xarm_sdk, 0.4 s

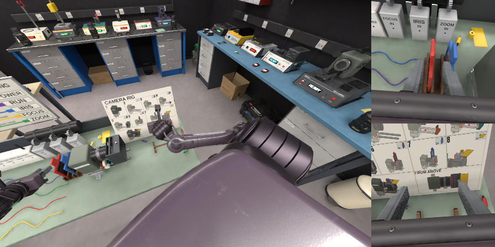R 520 -266 210, 70 -32 -64, -43 -90 -3, 76. L 706 258 168, 74 -36 -58, -43 -90 1, 28. Base. Camera 107 -54 745, 43 -45 -78, -72 -69 0
right.set_servo_cartesian([519.7, -266.0, 209.6, -177.5, -50.4, -27.5])
right.set_gripper_position(586)
left.set_servo_cartesian([706.2, 257.9, 167.8, 179.5, -54.9, -25.1])
left.set_gripper_position(218)
base.move(0.0, 0.0, 0.0)

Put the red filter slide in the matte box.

right.set_servo_cartesian([520.7, -266.5, 208.4, -177.5, -50.4, -27.5])
left.set_servo_cartesian([738.9, 243.6, 144.6, 180.4, -55.0, -25.7])
base.move(-0.1, -0.1, 0.0)
